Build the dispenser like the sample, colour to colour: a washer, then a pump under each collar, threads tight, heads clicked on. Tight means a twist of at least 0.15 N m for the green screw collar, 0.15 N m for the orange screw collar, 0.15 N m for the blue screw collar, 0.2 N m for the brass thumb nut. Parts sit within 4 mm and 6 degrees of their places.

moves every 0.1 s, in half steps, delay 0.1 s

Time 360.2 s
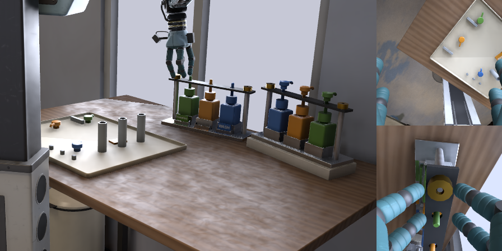C516 R501581670515599494541500591027t519478631i519521631m481521631r481478631e501505600 L383511648500600500600500492111t519566631i519434631m481434631r481566631e320468606

Rt500505500i500499500m500494500r500505500
Rt500502500m500494500r500505500
Rt500499500m500494500r500505500
Rm500494500r500505500
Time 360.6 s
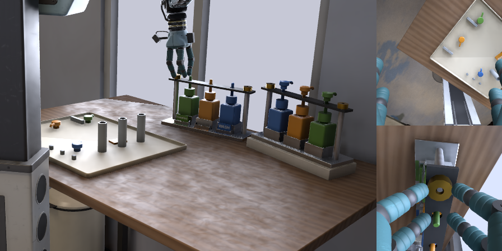C516 R501581670515599494541500591023t519482631i519521632m481514631r481484631e501505600 L383511648500600500600500492111t519566631i519434631m481434631r481566631e320468606

Rm500494500r500505500
Rm500494500r500505500
Rm500494500r500505500
Rr500505500
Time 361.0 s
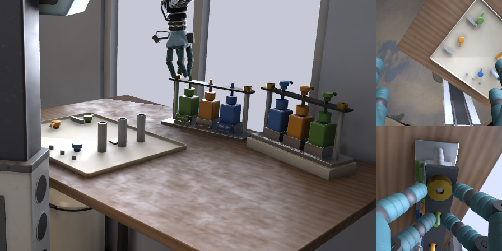C516 R501581670515599494541500591024t519480631i519521632m481508631r481490631e501505600 L384511648500600500600500492111t519566631i519434631m481434631r481566631e320468606

Rr500505500
Rt500502499i500495498m500496498r500503498
Rt500506498i500490497m500491496r500507496
R499502496500506500500t500508497i500486495m500488493r500511494
R495500491500542500500i500487496
